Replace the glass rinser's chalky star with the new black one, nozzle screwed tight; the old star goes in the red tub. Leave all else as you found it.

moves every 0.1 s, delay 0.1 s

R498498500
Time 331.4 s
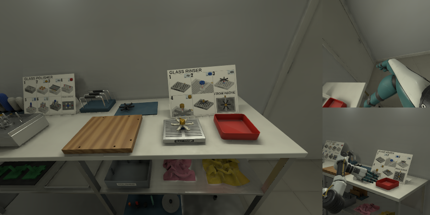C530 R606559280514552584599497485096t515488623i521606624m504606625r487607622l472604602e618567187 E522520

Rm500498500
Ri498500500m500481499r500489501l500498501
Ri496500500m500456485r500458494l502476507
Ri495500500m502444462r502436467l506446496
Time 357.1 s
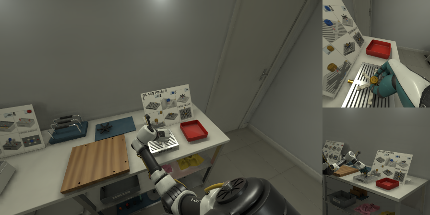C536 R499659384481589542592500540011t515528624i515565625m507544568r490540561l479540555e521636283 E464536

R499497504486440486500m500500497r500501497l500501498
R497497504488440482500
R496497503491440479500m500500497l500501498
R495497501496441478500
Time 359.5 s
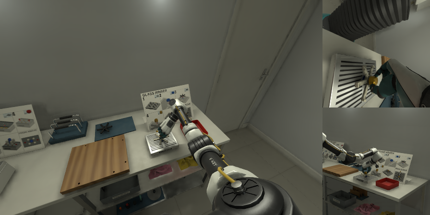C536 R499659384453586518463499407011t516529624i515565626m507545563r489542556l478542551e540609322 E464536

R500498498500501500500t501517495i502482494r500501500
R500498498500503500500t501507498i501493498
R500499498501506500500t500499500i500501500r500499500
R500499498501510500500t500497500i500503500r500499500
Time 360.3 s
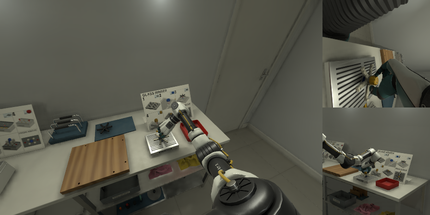C536 R499659384464587533434501425021t515522624i515571626m507544565r490542558l478541552e555616312 E464536

R495497496497549499500i500501500m499500506r500499506l500499505
R494497497495551500500i500499500m499500506
R493497499493551500500i500499500
R494497501490552500500r500500502l501500502
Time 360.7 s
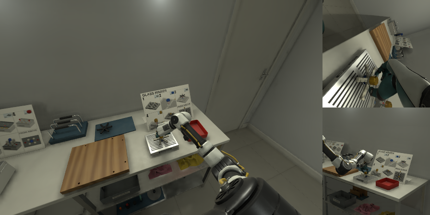C536 R499659384491590543402500480023t515520624i515574626m506544572r490540564l478539558e561623300 E464536

R495497502488554502500m500500501
R496497503487556504500
R498497503486559508500r500500501
R499498504486559511500
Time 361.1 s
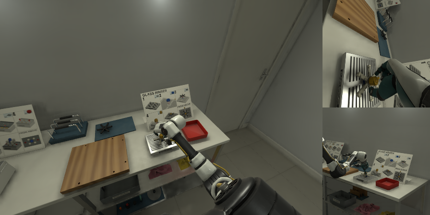C536 R498659384512595528409499541023t515520624i515574626m506543574r490540566l479539559e552629295 E464536

R501498503487560515500
R502498502490559518500
R503498501494559520500
R503499499497558521500
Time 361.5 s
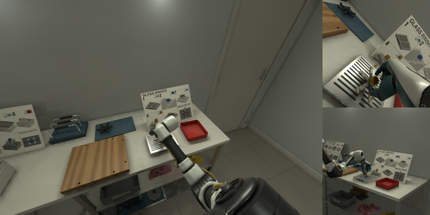C536 R499658385500600501473499596023t515520624i515574626m506543574r490540566l479539560e539633292 E464536

R503499497501559521500
R503500495505559520500
R501500495510559519500
R500500494513559516500
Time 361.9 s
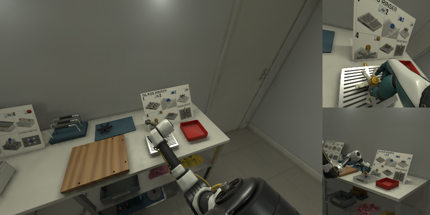C536 R499659385476596513548500588023t515520624i515574626m506543574r490540566l479539560e530636285 E464536

R498500494515560512500
R496500495513559508500
R494501497509559503500
R493499499504557500500
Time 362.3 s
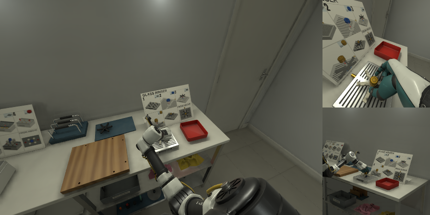C536 R499659384482588544593501537023t515520624i515573626m506543574r490540566l479539560e517636283 E464536

R494498500501551499500
R495497500500545500500
R496497499499540500500
R498496499499527500500
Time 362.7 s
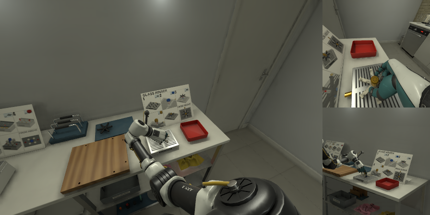C536 R499659384515586548595501469023t515520624i515573626m506543574r490540566l479539560e501624298 E464536

hold
hold
R500498498500500500500
hold
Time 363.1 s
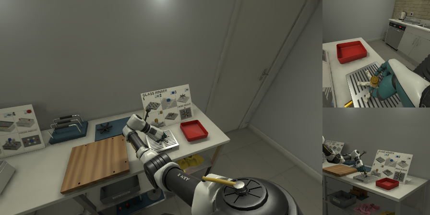C536 R499659384526587543585500448023t515520624i515573626m506543574r490540566l479539560e497615305 E464536

hold
R499498499t500504500i500494500
hold
Rt500504500i500494500
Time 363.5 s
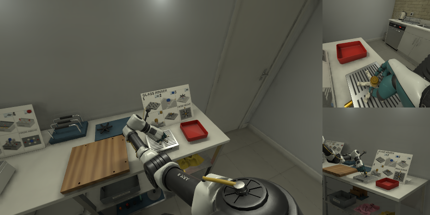C536 R498659384526587542585500448020t515522624i515571626m506543574r490540566l479539560e497615306 E464536

Rt500504500i500494500
Ri500494500
Rt500503500i500499499
Rt500504500
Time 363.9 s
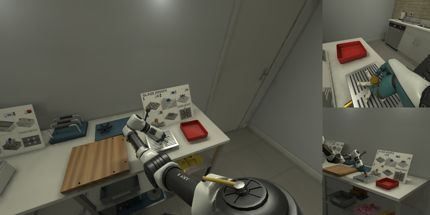C536 R498659384526587542585500448014t515526624i515567626m506543574r490540566l479539560e496615306 E464536

Rt500503499i501492498
Rt501510497i502484496m500500498r500501498l500500498
Rt501516495i503477493m500500497r500500497
R500498498500493500500t501518495i503477493m500500497l501500497
R501498498500479500500m500500497r500500497
R502498497501466500500m500500497r500500497l501501497
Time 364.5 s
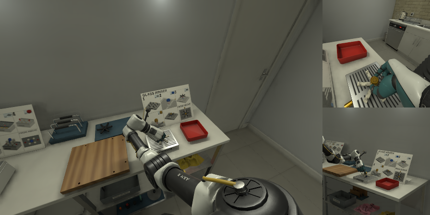C536 R499659384525587543586500450011t515528624i515565625m506544571r490540564l479539558e497616305 E464536

R503498497501457500500m500500497
R504498498500451500500t501518494m500500497r500500497l500500498
R504498500498445499500m500500497l500500498
R504497501494441497500
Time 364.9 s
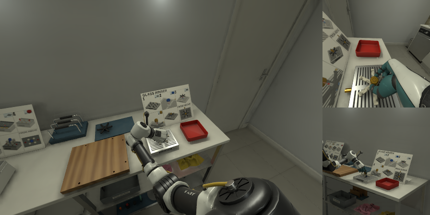C536 R499659384500587549600500499011t516528624i515564626m506544568r490540561l479540555e507631290 E464536

R502497503490439494500m500500497r500501497l500501498
R500497504487440489500
R498496504486440485500
R497497503489441481500t500512497i503485495m500501498r500501499l500501499
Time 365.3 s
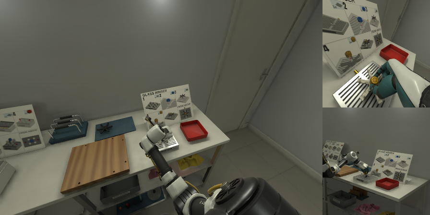C536 R499659385475594522564499577011t516528624i515564626m506544564r490541557l479541552e529636286 E464536

R496497502492440479500t500514496i503482494l500501499
R495497500497440478500t500516495i503481493r500501499
R495497499501440479500t500514496i503482494r499501499
R495498497506441479500t500516496i503481494
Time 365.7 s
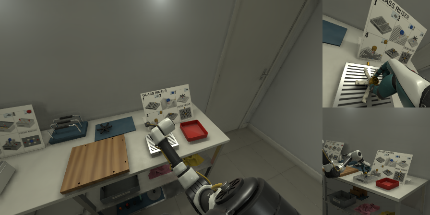C536 R498659385495600500490499600011t516528624i515564625m506545562r490542556l478542551e538633292 E464536

R497498496510441481500t501518495i504479493r500501499
R498499494513441483500
R500499494515441487500t501519494
R501499494516442491500
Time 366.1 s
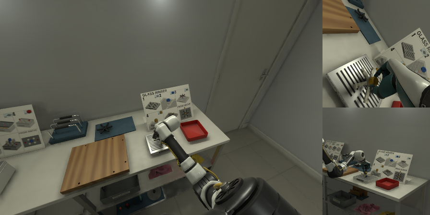C536 R498658385514597518422499563011t516528624i517564626m506545562r490543556l478542551e548631294 E464536

R502499495515444494500
R503499496513447498500
R504499497510448500500
R505499499507450501500
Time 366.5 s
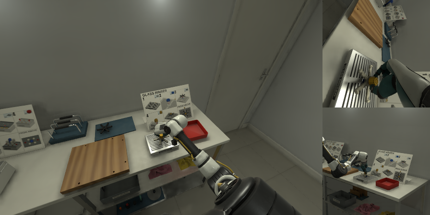C536 R498658384497591542400500494011t516527624i517563626m506545562r490543556l478542551e561623300 E464536

R505499500506449502500
R505499502504450502500
R504499502502453502500
R503499503501459501500
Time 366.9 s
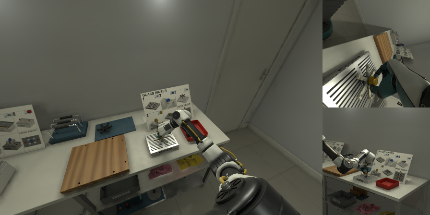C536 R499658384471587540420500440011t516528624i517564626m506545562r490543556l478542551e559617309 E464536

R502499503500462500500
R501499502500470499500
R500498500500483499500
hold
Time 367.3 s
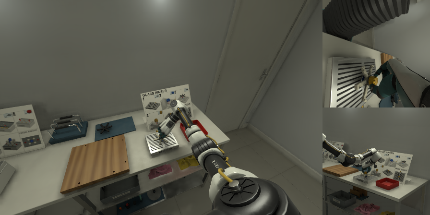C536 R499658385453586521459500409011t517529624i517564626m506545562r490543556l478542551e542610321 E464536

R500499499500499498500
hold
hold
R500499499500502499500t500513496i501484495
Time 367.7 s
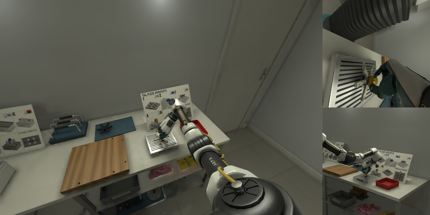C536 R499658385453586518464500407011t517528624i517564626m506545562r490543556l478542551e539608323 E464536

R500499499500503500500t500505499i500494499
R500499499500506500500t500499500i500501500
R499499498500510500500t500497500i501503500
R499499498500522499500t500495500i501505500
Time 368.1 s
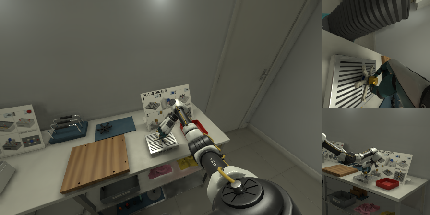C536 R499658385454587520459500409013t517527624i517566626m506545562r490543556l478542551e542610321 E464536

R499499496500534499500t499492500i500508499m500499505r500500503l500500503
R498498495500542499500t498495500i498507499m500499506r500499503l500499503
R496498494499546499500i498504499m500501507r500498507l501498506
R495498495497550499500i499500500m500500506r500499503
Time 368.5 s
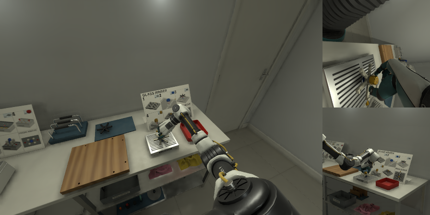C536 R499659385469587537424501435023t516521624i516574625m506544567r490542558l478541554e559617308 E464536

R494497497495551499500m500500505l500500503
R493497499493550500500i500498500m500499504r500500502l500500502
R494497501490552500500l500500502
R496498502488555502500l501499502
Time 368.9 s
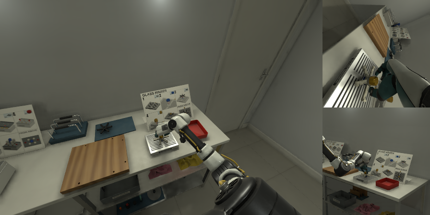C536 R498658384495590542401500488023t515520624i516573625m506544573r490541562l478540557e561623300 E464536

R497497503486557504500r500500502
R498497504486558508500
R500498504485559511500r500500502
R501498503487559515500
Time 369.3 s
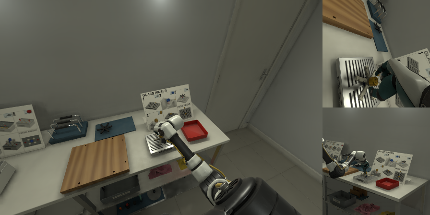C536 R498658385513598517424499565023t515520624i515573625m506543574r490541565l479539559e545632294 E464536

R503498502490559517500r500499501
R503498500494559519500
R504499499497559520500
R503500497502559521500
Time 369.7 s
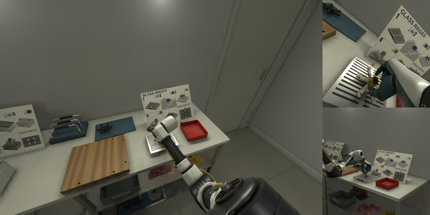C536 R498658385497600500482499598023t515520624i515573625m506543574r490540566l479539559e539633292 E464536

R503500496506558521500
R502500494510558519500
R501500494512560517500
R498501494514560512500
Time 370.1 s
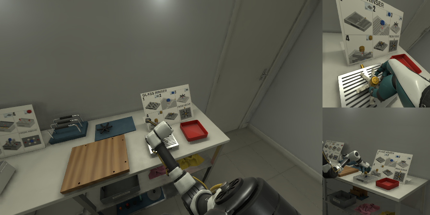C536 R499658385474594522564500577023t515520624i515573625m506543574r490540566l479539559e526637284 E464536

R496501495513560507500
R494500496508559503500
R493498499504557500500
R494497500501551499500
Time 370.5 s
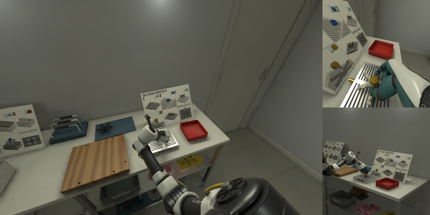C536 R499659385494587549600501510023t515520624i515573625m506543574r490540566l479539559e508631290 E464536

R495497500500546499500
R497497500500540500500
R498496499500527500500
hold
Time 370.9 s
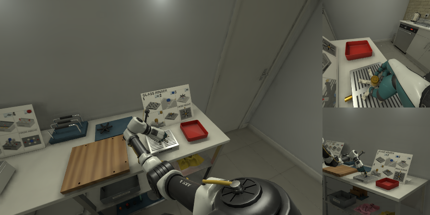C536 R498659385521586546590501457023t515520624i515573625m506543574r490540566l479539559e499619302 E464536

hold
hold
hold
Rt500504500i500496500
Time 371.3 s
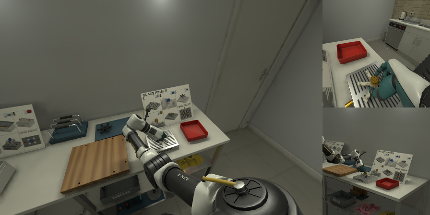C536 R498658384526587543585501448023t515520624i515573625m506543574r490540566l479539559e496615306 E464536

hold
Ri500496500
Rt500503500i500496500
Ri500496500
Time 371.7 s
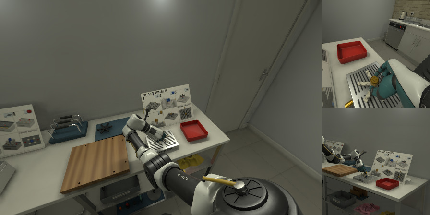C536 R498658384526587543585500448017t515524624i516569625m506543574r490540566l479539559e497615305 E464536

Rt500503501i500495500
Rt500503501i500501500
Rt500503501
Rt500505500
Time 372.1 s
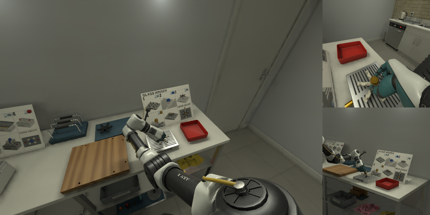C536 R498658385526587543585500448013t515528625i516569626m506543574r490540566l479539559e497615306 E464536

Rt500506500
R501499498500493500500t500504499i500497500
R502499498500479500500t501511497i501490498m500500499r500501499l500500499
R504499497500466500500t501517494i502482495m500500497r500500497l500500497
R505498497500458499500t501520493i502479493
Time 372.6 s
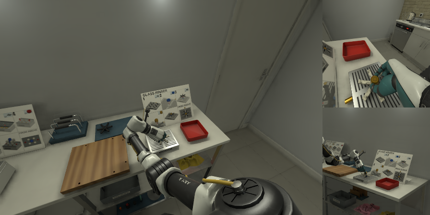C536 R499659384515587547595501469010t516531625i516568625m506544573r490540565l479539558e501623298 E464536

R505498498500451499500t501520493m500500497r500500497
R506498499499446499500t501521493i503481494m500500497r500500497l501501497
R505497501494442498500m500500497
R504497503489439494500m500500497r500500497
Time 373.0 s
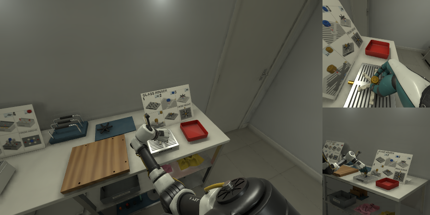C536 R499659385487588546596500527010t516530625i515566625m507544569r491540561l479540555e512633286 E464536

R502496504487439489500m500500497r499500497l500500498
R500496504487440484500
R498496504489441481500m500500497r500501498l500500498
R497497503493441479500
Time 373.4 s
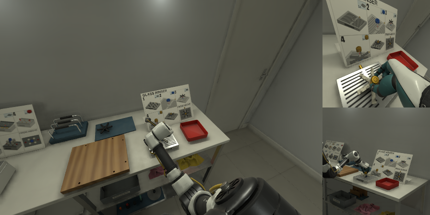C536 R499658385479597509539500592010t516530625i515566625m507544566r490540558l479540553e532636288 E464536

R496497502497440478500
R496497500501440478500m500501498r499501499l500501499
R496497499506440479500
R496498498510440481500
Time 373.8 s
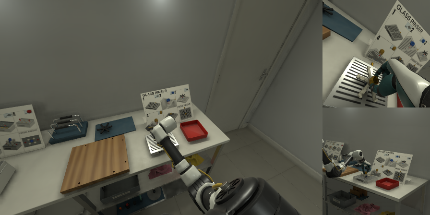C536 R498658385505600502462500592010t516530625i515566625m507545563r490541557l479541552e540633293 E464536

R498498497513440484500t500521493r500501499l500501499
R499498496515440487500
R500499496516441491500
R501499496516443495500
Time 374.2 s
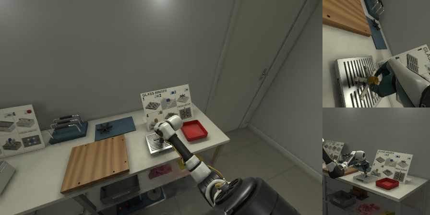C536 R498658384514596526412500547010t516530625i515566625m507545563r490542556l478542551e548631294 E464536

R502499497513446498500
R503499498510449501500
R503499500507449502500
R503499501505450503500
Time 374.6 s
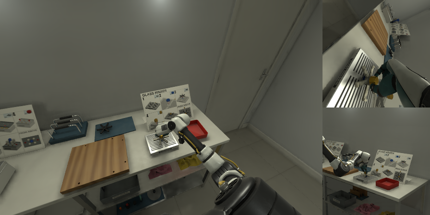C536 R499658384490589544402500478010t515530625i515566625m507545563r490542556l478542551e561623300 E464536

R503498502504450503500
R502498502503453502500
R501498502501458501500
R501498502500460500500
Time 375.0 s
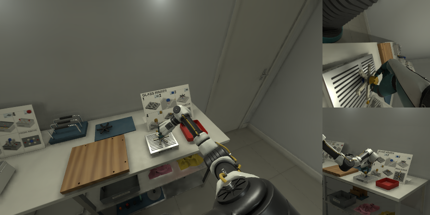C536 R499658385460586531440500420010t515531625i515566625m507545563r490542556l478542551e551614315 E464536

R500497501500470500500
R498495499500483499500
R498495498
R499495498
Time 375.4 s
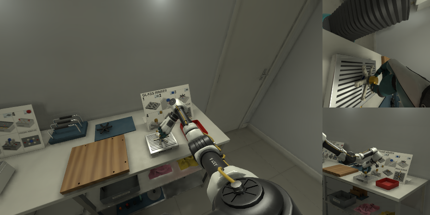C536 R499658384453586518464500407010t515530625i516566625m507545563r490542556l478542551e541609322 E464536

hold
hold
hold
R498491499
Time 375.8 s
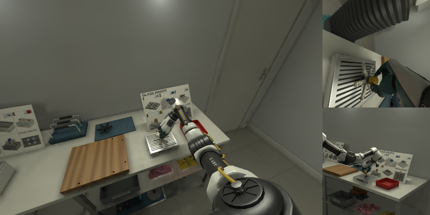C536 R499657384453586518464500407010t515530625i516566625m507545563r490542556l478542551e540609322 E464536

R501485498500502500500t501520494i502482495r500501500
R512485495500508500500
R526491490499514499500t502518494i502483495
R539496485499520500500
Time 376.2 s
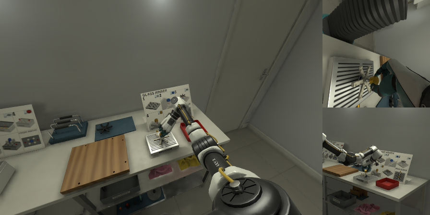C536 R504653383455587522456500410010t514531624i515567625m507545563r490543556l478542551e550610319 E464536

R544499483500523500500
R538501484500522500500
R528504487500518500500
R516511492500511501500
